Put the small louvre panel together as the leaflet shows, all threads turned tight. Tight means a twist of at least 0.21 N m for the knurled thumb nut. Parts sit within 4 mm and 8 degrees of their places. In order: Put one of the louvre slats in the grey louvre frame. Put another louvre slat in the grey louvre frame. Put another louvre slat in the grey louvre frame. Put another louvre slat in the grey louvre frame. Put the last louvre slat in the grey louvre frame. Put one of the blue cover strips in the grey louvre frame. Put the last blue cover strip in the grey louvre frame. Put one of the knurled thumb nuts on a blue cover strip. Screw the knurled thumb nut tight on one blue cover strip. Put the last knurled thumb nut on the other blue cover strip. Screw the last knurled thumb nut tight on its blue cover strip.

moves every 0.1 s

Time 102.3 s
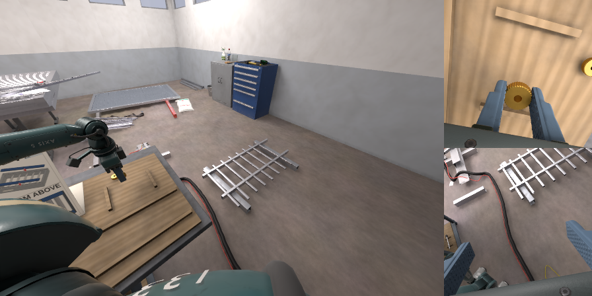C538 R616567273472570566593504536110e616585190 L401614344500600500436500577028e373543277

B500500503
B500500511
B500500523
B500500535
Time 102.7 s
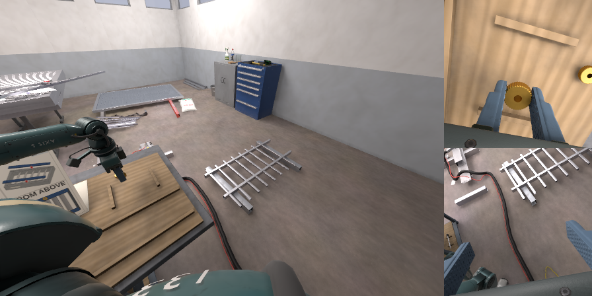C538 R616567273472570566593504536110e616585190 L401614344500600500436500577028e373543277

B500500547
B500500557
B500500565
B500500572
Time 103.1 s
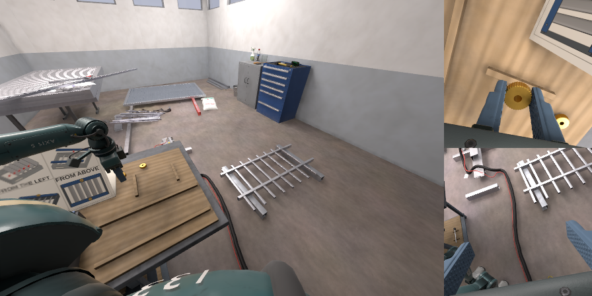C538 R616567273472570566593504536110e616585190 L401614344500600500436500577028e373543277

B500500577
B500500580
B500500581
B500500580
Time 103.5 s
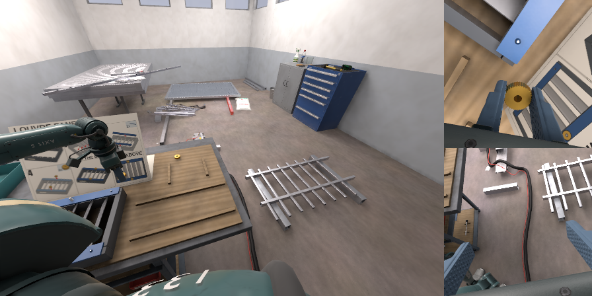C538 R616567273472570566593504536110e616585190 L401614344500600500436500577028e373543277

L500500500 B500500576
B500500572
B500500566
B500500557
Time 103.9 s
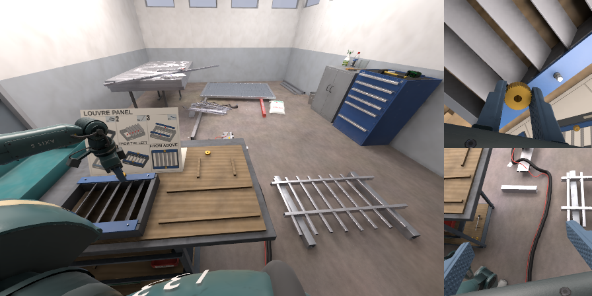C538 R616567273472570565593504536110e616585190 L401614344500600500436500577028e373543277

B500500547
B500500536
B500500523
B500500511
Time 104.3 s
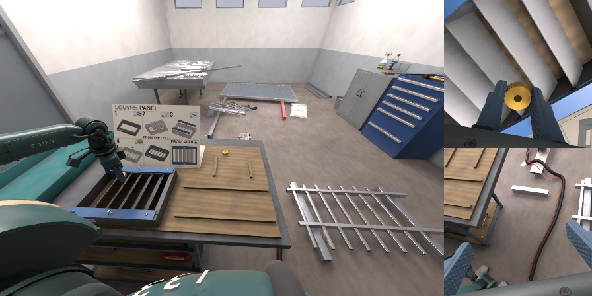C538 R616567273472570566593504536110e616585190 L401614344500600500436500577028e373543277

hold
hold
hold
hold
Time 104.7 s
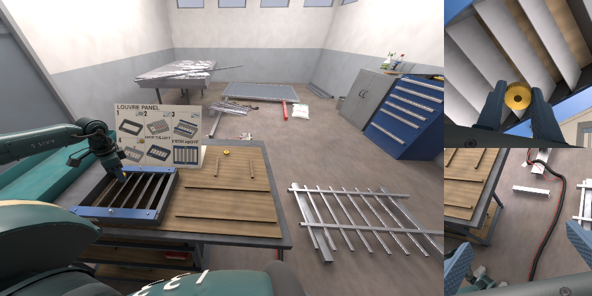C538 R616567273472570566593504536110e616585190 L401614344500600500436500577028e373543277

L507492515500498500500
L514486530500495500500
L518490539500494500500
L519498539500493500500
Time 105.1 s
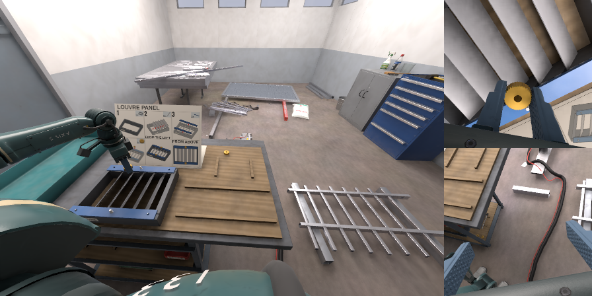C538 R616567273472570566593504536110e616585190 L406610354500600500432500573028e377549285

L519508539500493500500
L517514535500494500500
L510511522
L503504508
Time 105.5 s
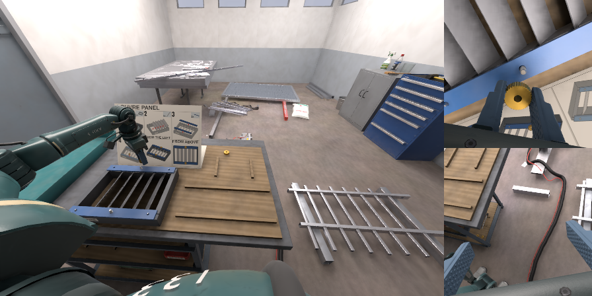C538 R616567273472570566593504536110e616585190 L412614368501600499426501568028e386558297

L499500500
hold
L499501499
L495502494
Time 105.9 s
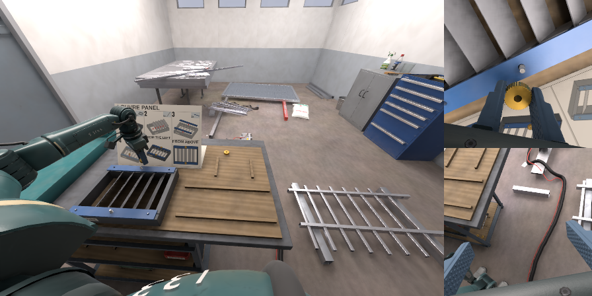C538 R616567273472570566593504536110e616585190 L412615368500600500426500568028e386558298

L490504490500500501500
L490506490
L494508493
L497509497
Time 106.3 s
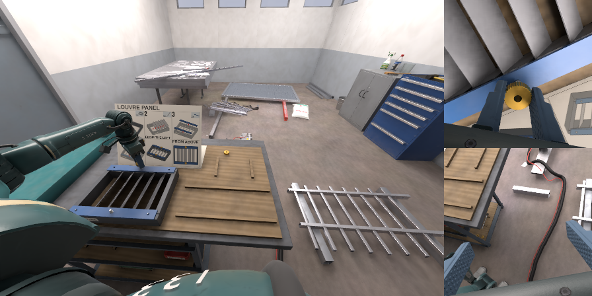C538 R616567273472570566593504536110e616585190 L409617364499600500426500568028e384557294

L499509499500501500500
L500509499
L500508500
L500505500
